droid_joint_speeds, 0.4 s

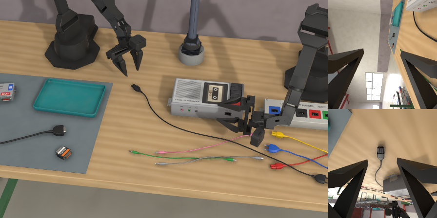R joints 69 -12 139 -15 32 24, 199 -189 68, 26 30 -92, -82 57 -5, 52. L joints 17 25 116 105 78 -51, 423 162 137, 5 -100 -1, -3 1 -100, 66. Camera 1670 236 1368, -70 -14 -70, -20 98 0

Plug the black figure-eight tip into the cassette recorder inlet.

[-0.10, 0.25, 0.03, 0.02, -0.33, 0.00, 0.48, 0.00, 0.00, 0.00, 0.00, 0.00, 0.00, 0.00]
